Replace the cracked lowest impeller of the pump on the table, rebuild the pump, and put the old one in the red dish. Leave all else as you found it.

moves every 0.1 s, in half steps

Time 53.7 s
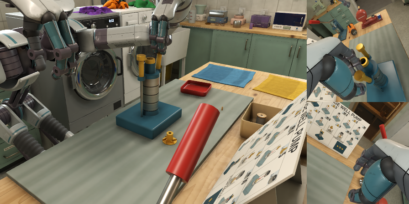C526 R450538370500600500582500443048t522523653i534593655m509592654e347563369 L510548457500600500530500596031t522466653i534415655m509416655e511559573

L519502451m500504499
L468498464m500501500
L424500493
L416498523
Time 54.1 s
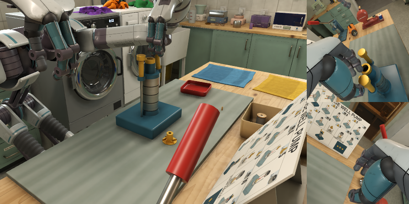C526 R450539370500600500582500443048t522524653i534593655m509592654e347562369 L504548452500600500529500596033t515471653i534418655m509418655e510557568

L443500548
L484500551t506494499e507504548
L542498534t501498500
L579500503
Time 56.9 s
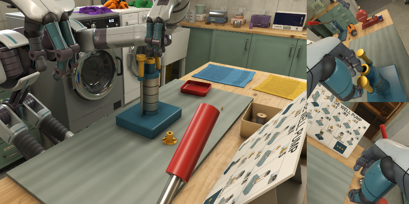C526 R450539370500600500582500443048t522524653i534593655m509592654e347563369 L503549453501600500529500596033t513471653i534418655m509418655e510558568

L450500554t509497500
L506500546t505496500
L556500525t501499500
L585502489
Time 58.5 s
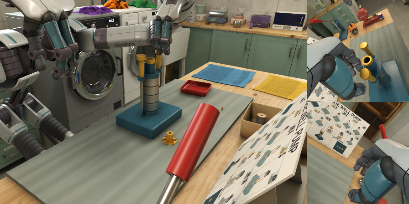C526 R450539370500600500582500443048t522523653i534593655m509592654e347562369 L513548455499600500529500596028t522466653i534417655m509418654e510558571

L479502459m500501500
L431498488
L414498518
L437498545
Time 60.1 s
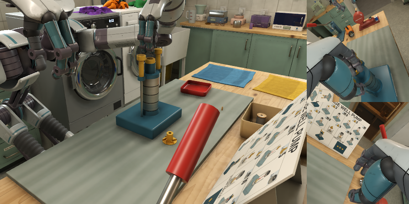C526 R450538371500600500582500443048t522523653i534593655m509592654e347563369 L499548460501600500529500596028t522466653i534418655m509418654e511559574

L579502503e500498500
L581502471e496486471
L561502456
L504502476
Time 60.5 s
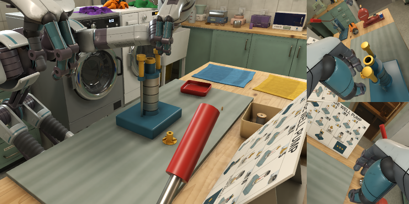C526 R450539370500600500582500443048t522523653i534593655m509592654e347563368 L513548454499600500529500596028t522466653i534417655m509418654e510558570

L456500505
L450498516
L476498509
hold
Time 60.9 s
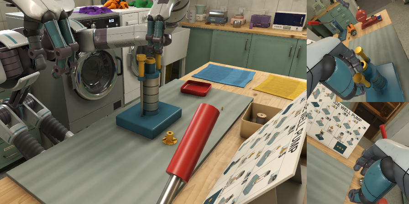C526 R450538371500600500582500443048t522523653i534593655m509592654e347563369 L505548457501600500529500596028t522466653i534418655m509418654e510558572

hold
hold
hold
L466500511
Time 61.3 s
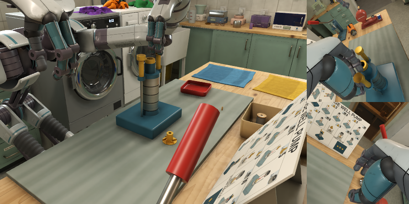C526 R450539370500600500582500443048t522523653i534593655m509592654e347563368 L505548456500600500529500596028t522466653i534418655m509418654e511558571

L445502519
L476502524e503502525
L536500521e502500519
L578500497e498494496
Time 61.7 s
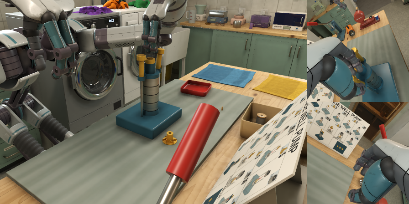C526 R450538371500600500582500443048t522523653i534593655m509592654e347563369 L503548460500600499529500596031t522466653i534418655m510412656e511559575

L585504470
L554502451m499508498
L506504451
L448500473m499500500
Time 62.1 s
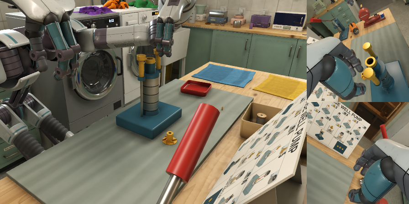C526 R451539370500600500582500443048t522524653i534593655m509592654e347562369 L511549452499600500529500596028t522466653i534418655m509419654e510558568

L416498504m500499500
L422498536e507506539
L449498552
L506498546t505495499
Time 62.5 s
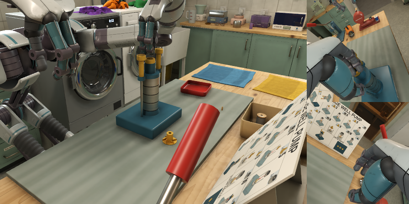C526 R450538371500600500582500443048t522523653i534593655m509592654e347563369 L498548458501600500529500596029t521467654i534418655m509418654e511559573

L556500527t501498500
L584502492
L582504462
L541502450m499507499e492484453
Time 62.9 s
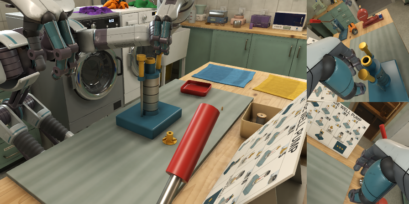C526 R450539370500600500582500443048t522523653i534593655m509592654e347563368 L512549455499600500529500596029t522466654i534417655m509417654e511559571

L492502455m500502500e493484466
L438496480e497492495
L413500512m500499500
L428496540
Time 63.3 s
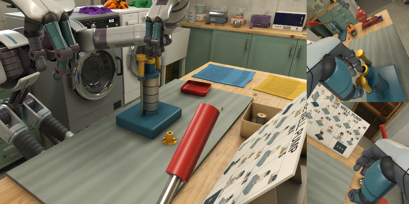C526 R451539370500600500582500443048t522524653i534593655m509592654e347563369 L502548454501600500529500596032t516471654i534418655m509418655e510557569

L459500554t509495500
L519500542
L566500518t501500500
L586500482t499500500e497490479
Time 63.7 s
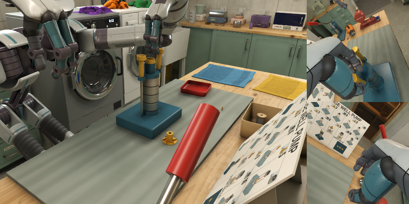C526 R450538371500600500582500443048t522523653i534593655m509592654e347563369 L506548460500600499530501596031t522466654i534418655m510412656e511560575

L577502458m499505499e493482461
L530502451m500505499
L477500460m500501500
L431500488
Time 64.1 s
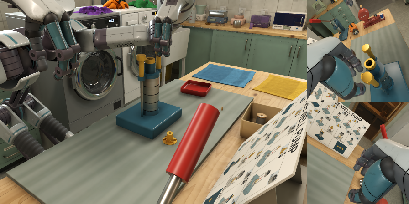C526 R451539370500600500582500443048t522523653i534593655m509592654e347563369 L509548451500600500529500596028t521466654i534418655m509418655e510557567

L414498518
L437498545
L471500553t508494499
L531500539t503498499e504502533
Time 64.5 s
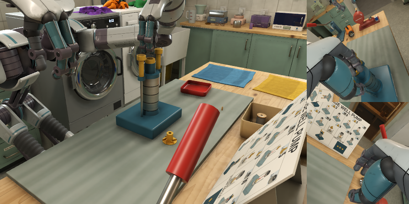C526 R450538371500600500582500443048t522524653i534593655m509592654e347563369 L499548460501600500529500596028t522466653i534418655m509418655e511559573

L573500510t501500500e501496506
L586500476e496488473
L571504454t499500500m499506498e492490455
L521502451e492488455
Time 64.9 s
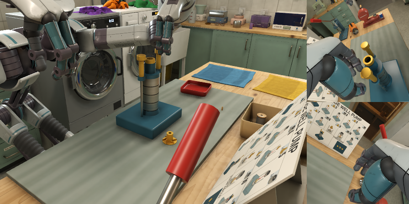C526 R450539370500600500582500443048t522524653i534593655m509592654e347563369 L513548454499600500529500596029t522466653i534417655m509418655e510558570

L465500463e495492474
L422502494e501502502
L414496524e504504529
L443500548
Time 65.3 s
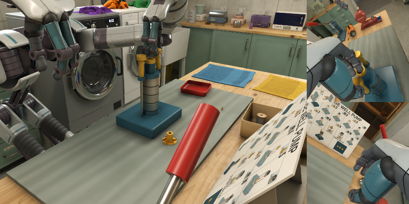C526 R450539371500600500582500443048t522524653i534593655m509592654e347563369 L500548455501600500529500596031t519469653i534418655m509418654e510557570

L484500551t507494500
L544500533t502499500
L579502503
L583502470t499500500
